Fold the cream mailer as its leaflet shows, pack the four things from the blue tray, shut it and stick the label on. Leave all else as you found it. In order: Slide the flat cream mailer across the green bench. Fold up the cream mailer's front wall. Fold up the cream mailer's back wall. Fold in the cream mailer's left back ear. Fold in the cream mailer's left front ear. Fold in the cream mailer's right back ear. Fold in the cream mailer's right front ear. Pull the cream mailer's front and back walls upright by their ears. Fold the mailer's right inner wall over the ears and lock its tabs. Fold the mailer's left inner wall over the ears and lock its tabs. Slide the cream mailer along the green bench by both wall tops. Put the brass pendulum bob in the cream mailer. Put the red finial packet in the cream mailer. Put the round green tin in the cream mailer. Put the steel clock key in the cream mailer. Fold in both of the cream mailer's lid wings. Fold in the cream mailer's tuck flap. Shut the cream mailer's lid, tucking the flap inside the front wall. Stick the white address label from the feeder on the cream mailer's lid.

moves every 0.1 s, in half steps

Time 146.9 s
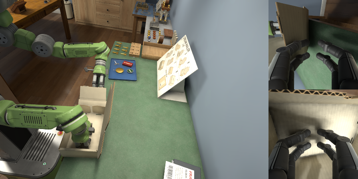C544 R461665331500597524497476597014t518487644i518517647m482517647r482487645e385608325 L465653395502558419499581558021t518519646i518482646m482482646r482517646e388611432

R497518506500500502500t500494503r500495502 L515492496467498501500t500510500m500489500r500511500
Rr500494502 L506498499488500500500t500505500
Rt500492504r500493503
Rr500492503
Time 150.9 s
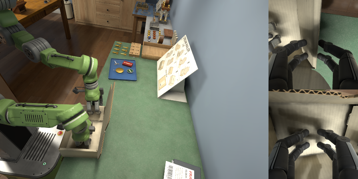C544 R461664332500597523497477597017t518484646i518517647m482517647r482483647e386608325 L468656365512599491501509600024t519518645i518478645m482480645r482518645e394603408

R494520501 L499532492527496494500i500499500r500502500
R494508501 L501532496514498498500t500502500i500498500m500498500r500502500
R494496501r500490503 L500534498t500500499i500499500
R494486499t500491503 L498526502t500499500
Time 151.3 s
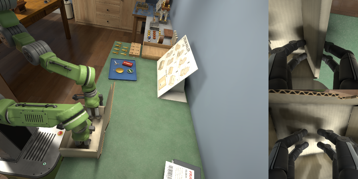C544 R461663332499597523498477597024t518477649i518517647m482517647r482478649e385607325 L469662364513599500500500600028t519521645i518476645m482478645r482521645e395604404

R496482499t501494501 L496514501502500498500t500495499i500507499m500507499r500493499
R498486502t500503499r500502499 L495510503512498498500t500482493i500527490m500527489r500474489
Rt500508498r500508498 L495508505518498499500t500470485i500541478m500541477r500459476
Rt500508498r500508497 L497506506502500500500t500469482i500541475m500542474r500457472
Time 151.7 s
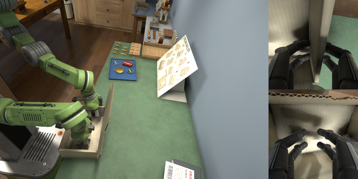C544 R461661331499597524498476597021t518480648i518517647m482517647r482479648e385606325 L468664365514599508499492600002t519509642i518491640m482491640r482509641e395604402

Rt500505498 L499502506484502501500t500474485i500533480m500534479r500462475
L498496510474504500500t500480488i500527485m500530482r500468479
L496492510472504499500
Rr500501500 L497492508474504500500i500529483m500531480r500469480
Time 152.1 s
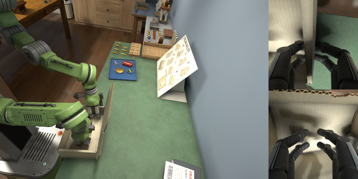C544 R461661332499597524498476597018t518483646i518517647m482517647r482482647e385606325 L468663366514598489501511599003t519508641i518489642m482489642r482508641e392607408

L499494506478502498500t500481489i500530481m500533479
R498500500 L499498504488502500500
hold
L500500500498500500500
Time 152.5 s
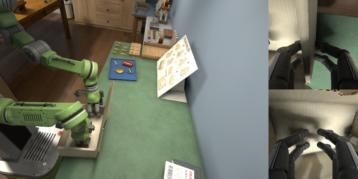C544 R461661332499597524498476597018t518483646i518517647m482517647r482483647e385606325 L468663366513597482503518598002t519508641i518490642m482489642r482508641e390608411

hold
L498498502m500533477r500470481
hold
hold
L498498502
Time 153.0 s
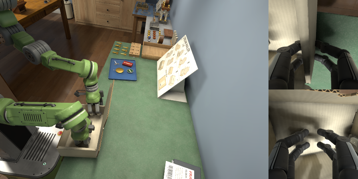C544 R461661332499597524498476597018t518483646i518517647m482517647r482483647e385606325 L468663366514597482502518598002t519508641i518490642m482489642r482508641e390608411

hold
hold
R498500502 L498498502502500500500
R498512502 L498500502510498500500
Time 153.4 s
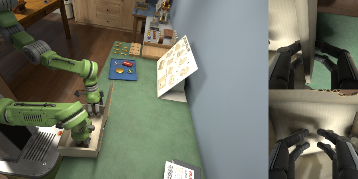C544 R461661332499597524498476597018t518483646i518517647m482517647r482483647e385606325 L468663367514598483502517599002t519508641i518490642m482489642r482508641e390608411

R498526502 L498504500518498499500
R498526500 L498506498522496500500
R498520500 L499504496524496500500
R498518502r500498501 L499502496516498501500
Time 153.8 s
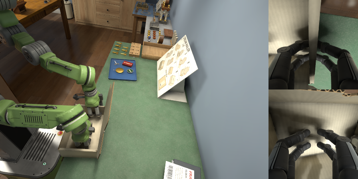C544 R461665331499597523498477597015t518487645i518517647m482517647r482486645e385608325 L468664367514599500500500600002t519509642i518490641m482490642r482509642e393606406

Rt500496503
Rt500495503r500495502
Rt500494503r500494502
Rt500493503r500494502 L498500500498500498500t500483491i500526484m500529481r500471482
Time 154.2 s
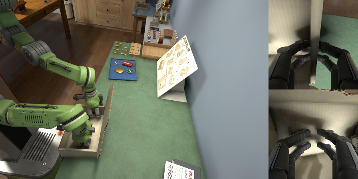C544 R461664331499597523498477597014t519487645i518517647m482517647r482486645e385608325 L468664367514599501500499600002t519509642i518490641m482490642r482509642e394605405

Rt499492504r500493503 L496496499500500490500t500489495i500519490m500522488r500479489
Rt499492504r500493503 L496494499501500480500t500494498i500511495m500515493r500486494
Rt499491504r500492503 L494492499500500465500t500497499i500506497m500511495r500490495
Rt499490504r500492503 L492488501500500453500t500499500i500503499m500508496r500492496
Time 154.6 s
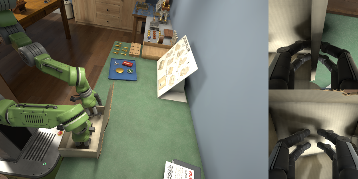C544 R461664331499597523498477597015t519486645i518517647m482517647r482486646e385607325 L468663366532595501499499600004t518511643i518490642m482490643r482510644e387610408

Rr500491503 L492488501501502447500t500499500i500501500m500505497r500494497
R495518503t499489504 L492488501499502443500t500501500i500499500m500504497r500495497
Rr500491503 L492490501500500441500t500501500i500499500m500503498r500496498
Rt498489504r500491503 L492494501499500443500t500502501i500499501m500502499r500497499
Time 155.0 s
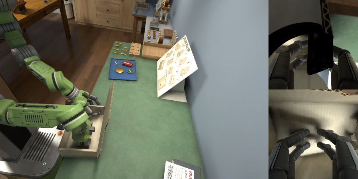C544 R461664332499597523498477597016t519485646i518517647m482517647r482485646e386607325 L467661367566575501499499600008t519512643i518488642m482488643r482511643e370619416

Rt498489504r500490503 L494502499500502464500t500495499i500506499m500507498r500492497
Rt498488504 L498512500i500506499m500507499r500492498
Rr500491502 L500520500501500496500t500495499
Rr500491502 L500526500i500504499
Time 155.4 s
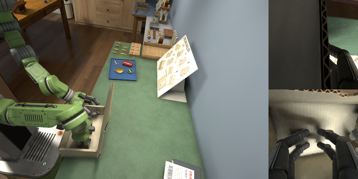C544 R461664332499597523497477597017t518484647i518517647m482517647r482483647e386607325 L467661366575567501500500600005t518511644i518489643m482489644r482510644e366622419

L500530500t500497500
Rt499489503 L500532502r500493497
Lt500496499r500493498
Lm500505498
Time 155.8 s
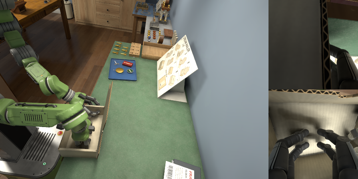C544 R461664332499597523497477597018t518483647i518517647m482517647r482482647e386607325 L467662366574568500500500600005t518511645i518490643m482489644r482511644e366622419

Rr500494502
hold
R498518498t500489503 Lt500494497i500505498m500507497r500491496
R498498498 L502526502t500490495i500511495m500513494r500485493
R499476496 L500522502i500512495m500514494r500484493
R501458496r500499500 L500518502
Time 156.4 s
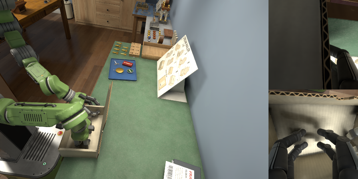C544 R461662332499597523498477597027t518474649i518517647m482517647r482477649e385606325 L467662366573568500500500600004t518511644i518490643m482490643r482510644e366622419

R501446496t500505499r500505499 L500514502
R500444498t500509498r500506499 L500510502
R500446498t501509498r500505499 L500508502
R500448498 L500506502
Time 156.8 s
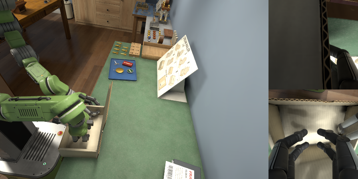C544 R461650331499597524498476597020t518481648i518517647m482517647r482482648e386601325 L467662366573568500500500600004t518511644i518490643m482490643r482510644e366622419

R497446493502500500500t500503499i500499500m500499500r500502499 L500504500
R489450472507504493500
R481460454514508488500 L500504502
R492476472513506492500 L501504506
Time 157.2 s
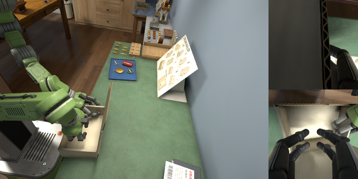C544 R459640326505596529499471596017t518484647i518516647m482516647r482484647e382597322 L467662366573568500500500600004t518510644i518490643m482490644r482510644e366622419

R509492506509504497500 L506504513501500496500
R520500524504504503500 L516504525500502498500
R522500528504504503500 L524504537500504498500i500513494m500514493
R520498528504502503500 L529504545501504496500
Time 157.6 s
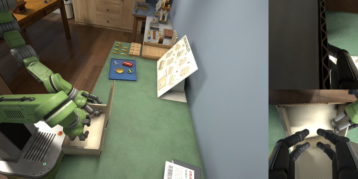C544 R463639328506594533502467594016t518484647i518516647m482516647r482484647e385596322 L471662370573568499501500600004t518510644i518490643m482490643r482510644e365622420

R518498525504502501500 L532504550501506496500
R518500525504504501500 L535504555500506498500
R518500523504504503500 L537504557500506498500
R518500523504504503500 L537504555501506496500
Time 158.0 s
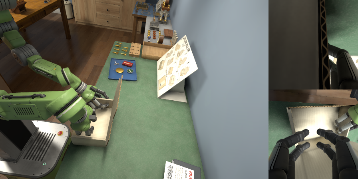C544 R467639334504593536505464593016t518484647i518516647m482516647r482484647e389594323 L478662381573568496505500600004t518510644i518490643m482490643r482510644e366622422

R520498526504504501500 L534502552501506496500
R520498526504504501500 L529502545
R518500523504504503500 L524502539501504496500
R518498523504504501500 L518502527
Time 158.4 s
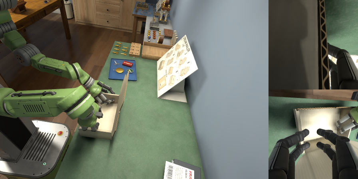C544 R472639339504592538508462592016t518484647i518516647m482516647r482484647e393593324 L485662390573568494509500600004t518510644i518490643m482490643r482510644e368622423

R516498523504502501500 L511502518501502496500t500493497i500510496m500511495r500488495
R510498514 L504504511t500498499i500503499m500504499r500496499
Lt500501500i500499500m500499500r500501500
Lt500501500i500499500m500499500
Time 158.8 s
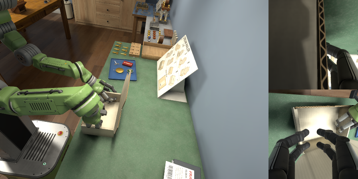C544 R474639342504592540509460591016t518484647i518516647m482516647r482484647e396592324 L487662392573568493510500600006t518511644i518489644m482489644r482511645e368622423

R498500502 Lt500502500i500499500m500498500r500501500
L498504502t500502500i500498500m500498500r500502500
Lt500506500i500493500m500494500r500507500
Lt500513502i500485502m500486502r500514501
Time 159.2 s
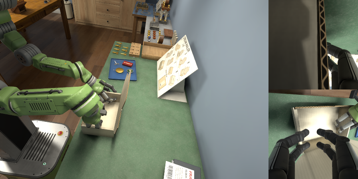C544 R474639342504592540509460591016t518484647i518516647m482516647r482484647e396593324 L487662392573568493510499600013t518515645i518485644m482486644r482515645e368622423

Lt500514501i500486502m500486502r500514501
Lt500510501i500490502m500489502r500510501
Lr500506501
Lt500502501
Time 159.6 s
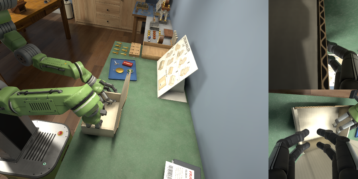C544 R474639342504592540509460591016t518484647i518516647m482516647r482484647e396593324 L487662392574567493510500600040t518529646i518472646m482472646r482528646e368622423

L497500504500500500500
L495482503501500504500i500499500m500499500
L494462501500500510500
Re504514499 L492444501502500527500
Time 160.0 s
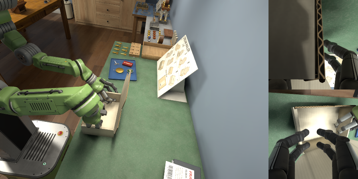C544 R474639342504592540509460591016t518484647i518516647m482516647r482484647e396593324 L486658392570571494510500600042t518530647i518471646m482471646r482530646e370620423

L490438500503500545500t500499500m500501500r500499500
Re502502500 L486438500502502559500i500500501e598446474
L482442501499504567500t500497500i500502501m500502500r500498500
L483448503494504570500i500503500m500503500r500497500
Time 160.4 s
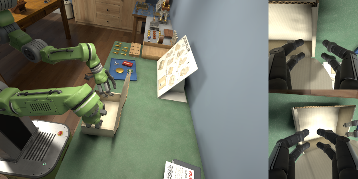C544 R474639342504592540509460591016t518484647i518516647m482516647r482484647e396594324 L482646392538592493510503599041t518528647i518471647m482471646r482529646e387608418

L483456505491504565500t500492498i500511497m500511497r500489497
L487470506493504541500t500498500i500503500m500502500r500498500
Lt500501501i500499501
Lt500503501
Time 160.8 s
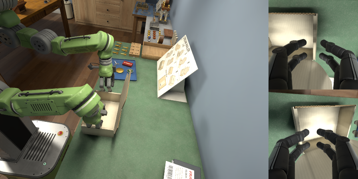C544 R475639342504592540509460591016t518484647i518516647m482516647r482484647e396594324 L480641393508599489511510599032t518524647i518476646m482476646r482524646e400595417

hold
R498498500
hold
L500502500
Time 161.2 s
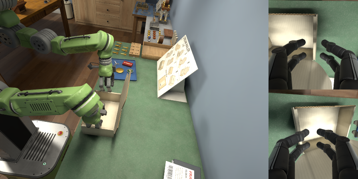C544 R474639342504592540509460591016t518484647i518516647m482516647r482484647e396594324 L479641393508599489511510599035t518526647i518474647m482475646r482525646e401595417

R500498500
L498498500
hold
hold
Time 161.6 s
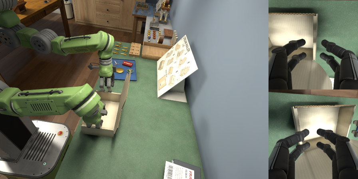C544 R475638342504592540509460591016t518484647i518516647m482516647r482484647e396594324 L480641393508599489511510599035t518526647i518474647m482475646r482525646e401595417

hold
R499514496502500500500 L496502487474500510500t500494500i500506500m500504500r500496500
R499528494502498498500 L496506475450500520500
R499530496 L497514479457500517500t500494500i500506500m500504500r500495500
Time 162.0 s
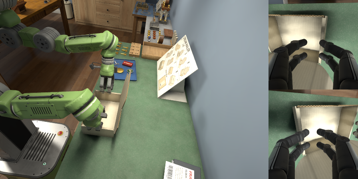C544 R475642341504591541508459591016t518484647i518516647m482516647r482484647e396595324 L479642389499595468509532594025t518521647i518479647m482478646r482522646e403594419

R498526500 L498526489472500509500t500495500i500506500m500504500r500496500
R496524499500500500500 L495530495m500504500r500496500
R496524499 L496524499496500501500m500504500r500496500
R496522499 L496524499t500497499i500505498m500503499r500498500
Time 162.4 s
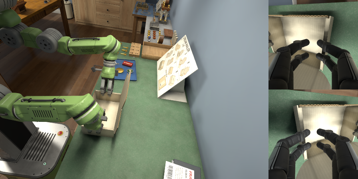C544 R475647341504591541508459591013t518487646i518516647m482516647r482488645e396598324 L479647387497591460508540591015t518515646i518484647m482482646r482514645e404596421

R498526502 L498526502t500494498i500511496m500509497r500494498
R498526502t500496502r500494503 L498524502t500493497i500513494m500513495r500493497
R498524502t500493503r500491504 L498520500t500498499i500507497m500508497r500498500
Rt500491503r500489505 L498516498t500503501i500499501m500501500r500504503
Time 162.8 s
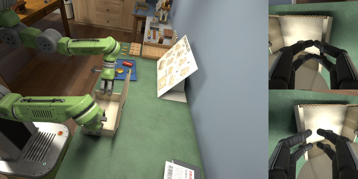C544 R475648341505591540508459591010t518490644i518516647m482516647r482492643e396599324 L479649388497592460508540591000t518507643i518493643m482491643r482504641e405597421

Rt501489503r500487505 Lt500505502i500497502m500498502r500507504
Rt501488504r500486505 Lt500506503i500496502m500497502r500508505
Rt500488504r500485505 Li500496502m500497502r500509505
Rt500487504r500484505 Lt500506503i500496501m500497501
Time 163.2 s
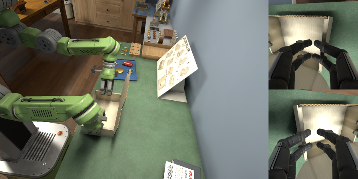C544 R475647341505591540508459591012t519488645i518516647m482516647r482490644e396599324 L479648387498592460508540591003t518508644i518489645m482488646r482505642e404597421

Rt500487504r500483506 Lr500509504
Rt500486504r500482506 Lt500506502
Rr500481506 Li500498500
Rt500486504r500481505 Lm500499500
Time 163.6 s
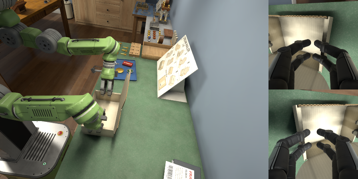C544 R475647342506591540508459591014t519486646i518516647m482516647r482488646e396599324 L479648387498592460508540591006t518509644i518486645m482486646r482506642e405597421

Rr500481505 Li500499501r500509504
Rt500486504r500480505
R497524495 L500514500t500506502
R497518495t500486504r500479505 L500508500
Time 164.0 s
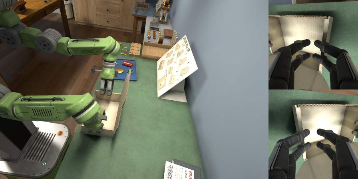C544 R475647342505591540508459591015t519485646i518516647m482516647r482487646e396599324 L479648387497592460508540591007t518509644i518486646m482485646r482506643e405597421

R497512495r500479504 L500502500
R497506493r500479504 L500496500
R495496491 L500486500
R495482491 L498472500
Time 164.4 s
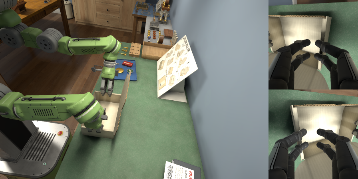C544 R475646342504591540508459591025t519475649i518516647m482516647r482477649e396598324 L479646387496591460507540591011t518513645i518486646m482485646r482512646e405596421

R490472488t500493501i500501500m500502500r500485502 L494464509t500504502i500499500m500499501
R478466472496500499500t500505498r500495499 L483468538t500505501i500496500m500496501r500505501
R463470453492500499500t500507497i500503500m500503500r500501498 L474478569502498500500
R452480437488500498500t500507497r500511497 L476486595504496501500t500509500i500490500m500491500r500510500
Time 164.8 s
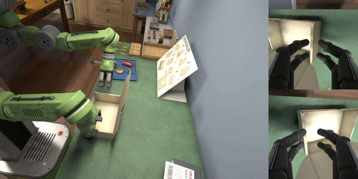C544 R470640334505593537508463592024t519478647i518518647m482518647r482469649e392595322 L476640397497592461506539592020t518519647i518482646m482482647r482517647e402593424

R445488428488500498500t500501499i500504500m500504500 L488494609510492502500t500513500i500486500m500487500r500514500
R446492422488500500500 L503498612516486503500t500513500i500486500m500487500r500514500
R447494418486500500500t500497500i500504500m500504500r500501499 L516498612522482504500i500491500
R447494418486500500500 L521494613524480504500
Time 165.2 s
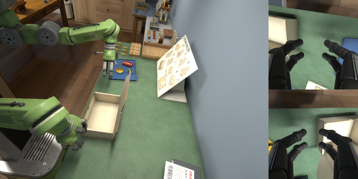C544 R458638317507596528508472596029t519477647i518522647m482522647r482477647e383596319 L478640422499596471496529596048t518533647i518468647m482468647r482532647e401591431

R445494420486500500500t500498500i500503500m500503500 L521488613524480502500
R443492419486500500500t500498500i500503500m500503500r500498500 L520478611524482502500
R443490419486500500500t500497500i500504500m500503500r500497500 L520468611522482502500
R445490420486500500500t500496500i500504500m500504500r500496500 L519458607522482502500
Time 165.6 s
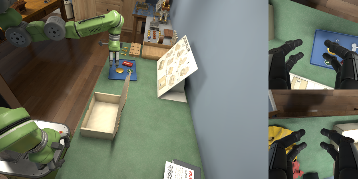C544 R447636299508598518508481598036t519474647i518526647m482526647r482474647e374596317 L482635447500599486482514597049t518533647i518467647m482468647r482533647e407587438

R451494429486500500500 L519454605522482502500
R470498460 L521452603520482499500
R490500488 L519456590518486499500
L509474552512492500500
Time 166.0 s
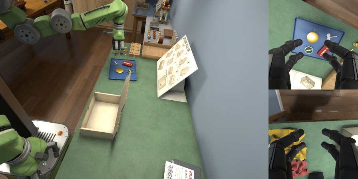C544 R442636292508599514508485599040t519472647i518528647m482528647r482472647e371597317 L487626467500600499471501596049t518533647i518467647m482467647r482533647e414579444

L501492516
hold
hold
hold
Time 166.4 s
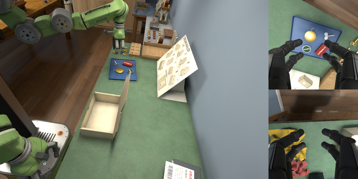C544 R442636292508599514508486599040t519472647i518528647m482528647r482472647e371597317 L487625468500600500470500595049t518533647i518467647m482467647r482533647e414579445

L498498500
L498498500
R496500499
L498498498
hold
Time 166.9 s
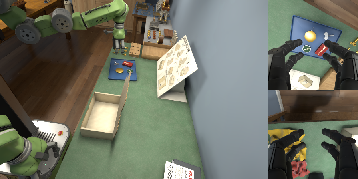C544 R442636292508599514508486599040t519472647i518528647m482528647r482472647e371597317 L487625468500600500470500596049t518533647i518467647m482467647r482533647e414579445

R498498500
hold
B505502502
B515505507
B523508512
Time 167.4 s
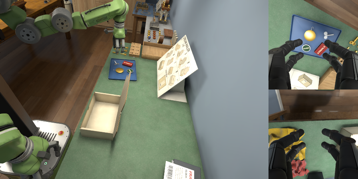C544 R444635293509599514507485599040t519472647i518528647m482528647r482472647e374597318 L488624469500600501470500595049t518533647i518467647m482467647r482533647e417579446

B524508513
B517506509
L496498501
hold
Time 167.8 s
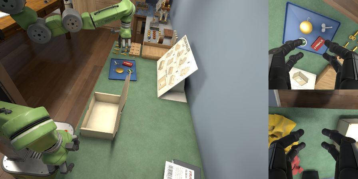C544 R457637299507599514505486599040t519472647i518528647m482528647r482472647e383597321 L496627476499600500467500594049t518533647i518467647m482467647r482533647e422579450

hold
hold
hold
hold
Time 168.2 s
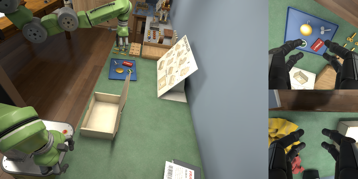C544 R453635298508599514505485599040t519472647i518528647m482528647r482472647e383597320 L492624475500600500467500594049t518533647i518467647m482467647r482533647e422579450

hold
hold
hold
hold
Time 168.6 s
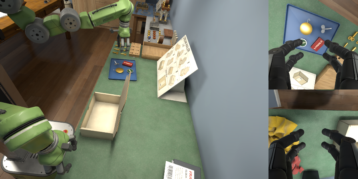C544 R455636298507599514505486599040t519472647i518528647m482528647r482472647e383597321 L494625475500600500467500594049t518533647i518467647m482467647r482533647e422579450

L492528485500516500500t500502500i500498500m500497500r500503500
L492564472500532500500t500503500i500497500
L491580468500538500500t500504500i500496500m500495500r500504500
L491576468500540498500t500502500m500497500r500502500
